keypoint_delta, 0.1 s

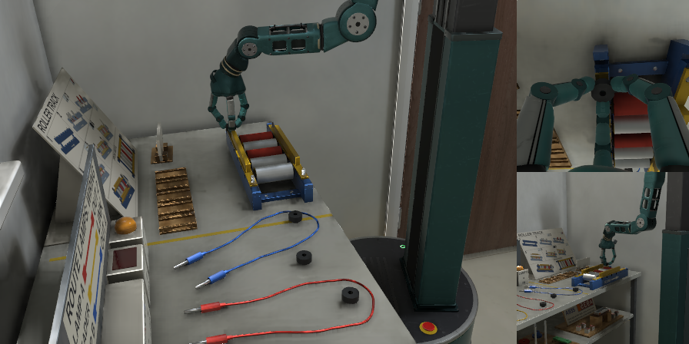R -102 528 1301, 0 100 0, 93 1 -37, 24, tips 0 -20 152, 17 10 152, -18 10 152. Base. Camera 603, -2 46 89, 100 5 0

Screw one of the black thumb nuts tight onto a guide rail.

R499501501518500497486499499t500509496i488493494m512493494 B500500500
